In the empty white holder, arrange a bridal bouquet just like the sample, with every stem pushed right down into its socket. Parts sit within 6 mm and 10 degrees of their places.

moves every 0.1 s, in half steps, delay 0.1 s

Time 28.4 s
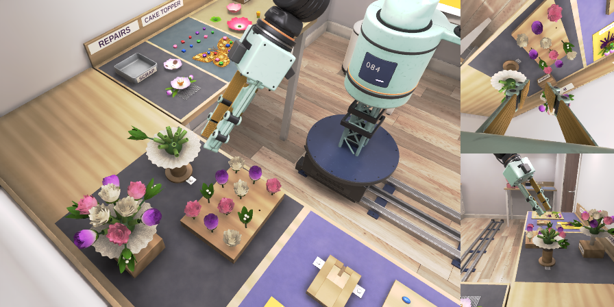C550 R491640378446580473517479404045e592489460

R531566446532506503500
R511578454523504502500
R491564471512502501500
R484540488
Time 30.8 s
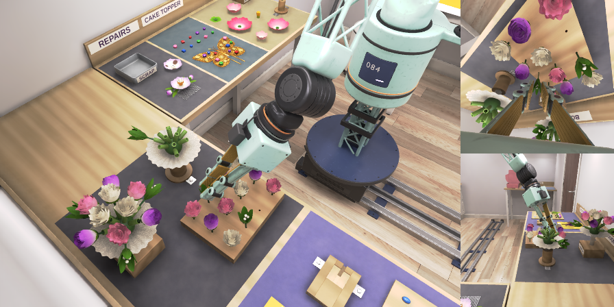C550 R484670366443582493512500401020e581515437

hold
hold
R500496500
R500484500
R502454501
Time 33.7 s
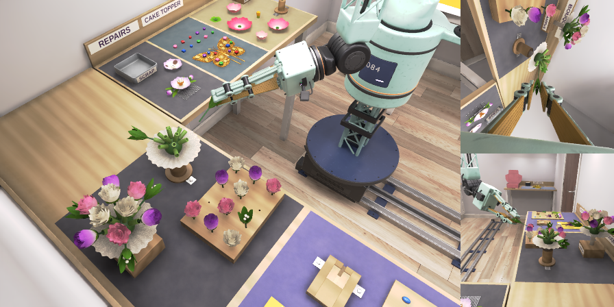C550 R491646422405528484479409464019e579506448

R465538494480500500500
R476524485
R486510488
R496502495500500500500
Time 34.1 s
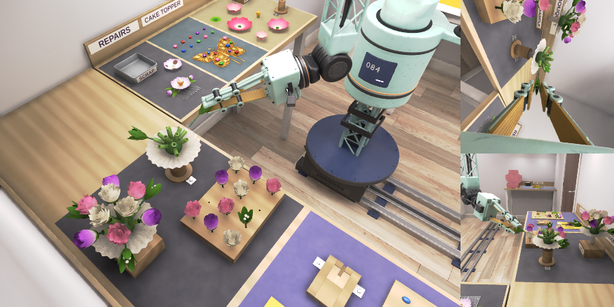C550 R484653422405526481479405475019e572513446

hold
hold
hold
R497500498
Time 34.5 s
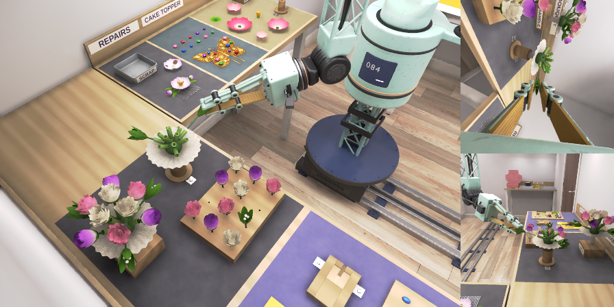C550 R484653421405526481479405475019e572513446

R493502493501500498500
R486506485
R482508480
R482510477
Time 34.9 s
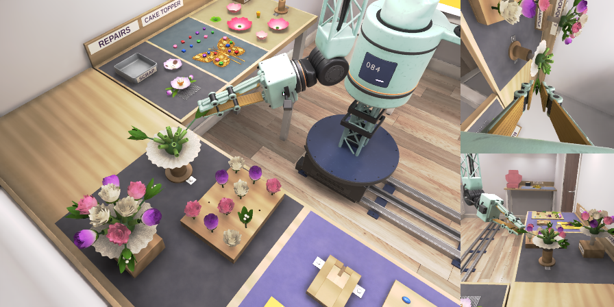C550 R481654419405527482478406475019e572514445

R482510477
R486508482
R489508487500498500500
hold
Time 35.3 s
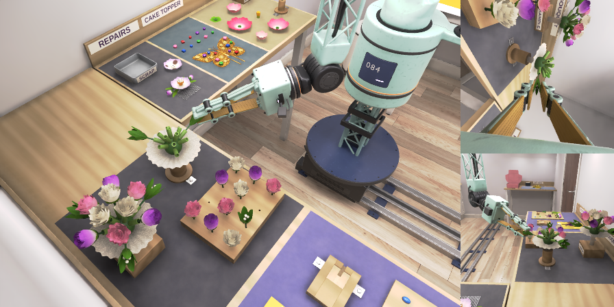C550 R478655415405527482478406475019e571516444

hold
hold
R498500499500500500535
hold
hold
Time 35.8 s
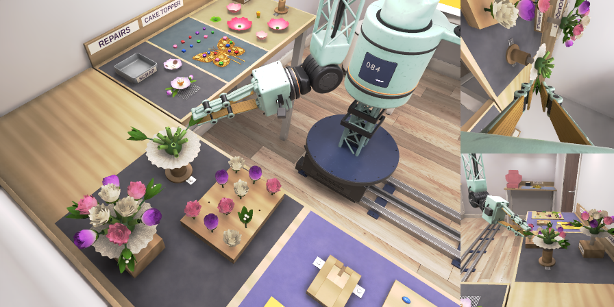C550 R478656415405526481479406475019e570517444

hold
hold
hold
hold
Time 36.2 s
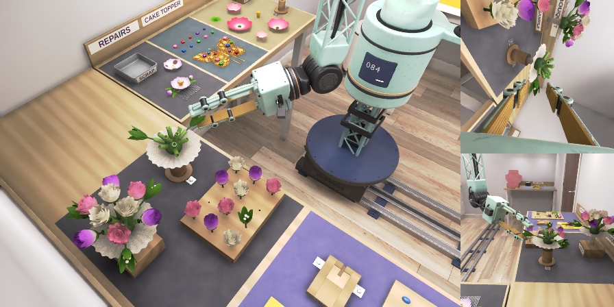C550 R478656415405526481479406475054e570517444

hold
R515496503
R534490504
R565480505504496498500
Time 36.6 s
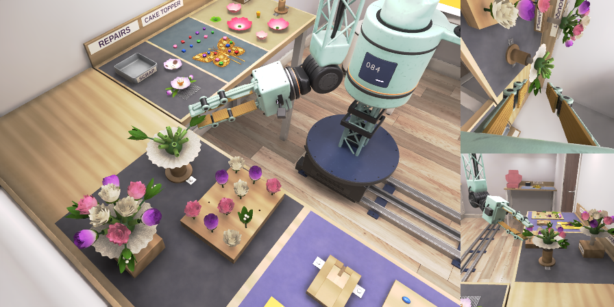C550 R480655415405526481479406475054e572515444

R584474499511494498500
R588470487523494499500
R579474472533494499500
R565480468538494498500
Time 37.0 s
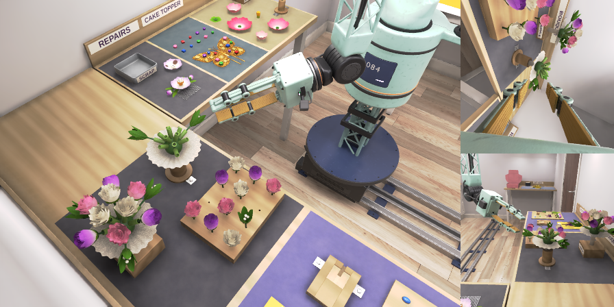C550 R496650414407529479479409464054e586507442

R556482469541494497500
R552486466541492497500
R552486466540490496500
R552488465538490495500
